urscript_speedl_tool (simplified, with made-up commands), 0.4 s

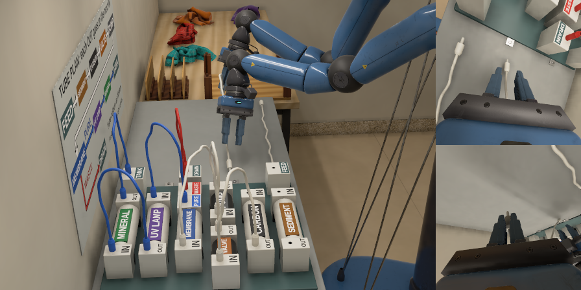R 4 734 1747, -34 87 -36, 73 0 -68, 13. L 19 766 1430, -12 87 -49, -96 -23 -18, 29. Base. Camera 848, -1 48 88, 100 3 0

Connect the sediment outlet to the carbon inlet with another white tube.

right: speedl(in_tool([0.002, 0.002, 0.001, 0.00, 0.00, 0.00]), a=5)
right: rq_move(255)
left: speedl(in_tool([0.000, 0.000, 0.010, 0.01, 0.01, -0.02]), a=5)
left: rq_move(174)
set_base([0.000, 0.000, 0.000])
